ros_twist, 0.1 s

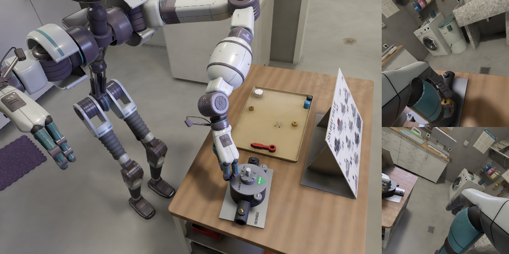R 496 -454 1294, 0 0 -100, 100 0 0, 119, tips 21 -14 152, 30 130 154, 6 130 155. L 720 -49 921, 0 1 -100, -89 46 1, 14, tips 24 -40 153, 34 -76 155, 8 -74 154. Base. Camera 1124 -569 1795, -52 49 -69, 76 64 -12

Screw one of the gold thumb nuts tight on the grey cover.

right_twist: {linear: {x: 0.000, y: 0.000, z: 0.000}, angular: {x: 0.00, y: 0.00, z: 0.00}}
right_gripper: {position: 0.119}
right_thumb: {thumb_x: 0.000, thumb_y: 0.000, thumb_z: 0.000}
right_index: {index_x: 0.000, index_y: 0.000, index_z: 0.000}
right_middle: {middle_x: 0.000, middle_y: 0.000, middle_z: 0.000}
left_twist: {linear: {x: 0.000, y: 0.000, z: 0.000}, angular: {x: -0.06, y: 0.03, z: -0.90}}
left_gripper: {position: 0.001}
left_thumb: {thumb_x: 0.000, thumb_y: 0.000, thumb_z: 0.000}
left_index: {index_x: 0.000, index_y: 0.000, index_z: 0.000}
left_middle: {middle_x: 0.000, middle_y: 0.000, middle_z: 0.000}
cmd_vel: {linear: {x: 0.000, y: 0.000}, angular: {z: 0.00}}
